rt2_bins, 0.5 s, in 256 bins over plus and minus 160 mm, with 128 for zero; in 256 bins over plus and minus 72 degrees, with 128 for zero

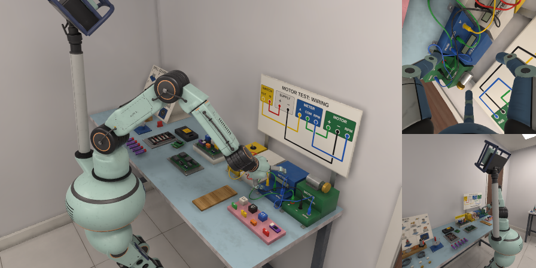R 480 -421 177, 76 11 -64, 64 8 77, 110, tips 0 -63 146, 55 32 147, -55 31 147. Base. Camera -392 -1224 998, 49 73 -48, 82 -57 -2

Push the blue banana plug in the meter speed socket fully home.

0 143 128 110 128 128 128 56 128 128 128 128 128 128 128 128 128 128 128 128
